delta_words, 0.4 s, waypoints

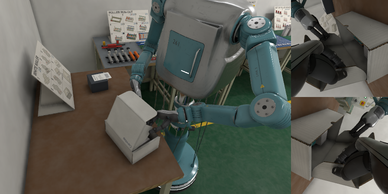R -66 621 708, -70 42 -58, 64 0 -77, 0, tips 15 40 123, 20 55 124, 4 55 124. L 60 622 556, -70 42 -58, 64 1 -77, 0, tips 15 -39 123, 21 -53 124, 5 -54 124. Base. Camera 766, 4 62 78, 100 -7 0

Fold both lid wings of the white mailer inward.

R right 8 down 25 away 7 tipnear 2 tipleft 4 close 1t501505498i500495498m500499500 L right 8 down 24 away 8 tipnear 3 tipleft 3t501495498i500504499m500500500 B500500500
